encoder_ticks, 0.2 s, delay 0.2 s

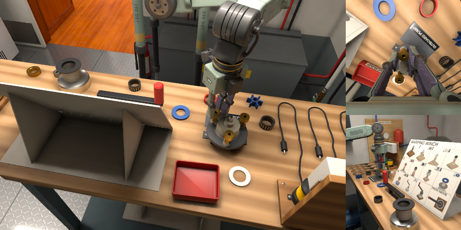R joints -84 104 76 106 73 99 117, 633 227 91, 1 0 -100, -63 78 0, 23. Torso joints 617. Base. Camera 1083 185 587, -63 -10 -77, -18 98 2
1090,3228,2914,3249,2879,3174,3376,23,617,0,0,2048

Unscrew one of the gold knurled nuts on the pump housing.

1086,3247,2928,3250,2865,3156,3179,0,617,0,0,2048
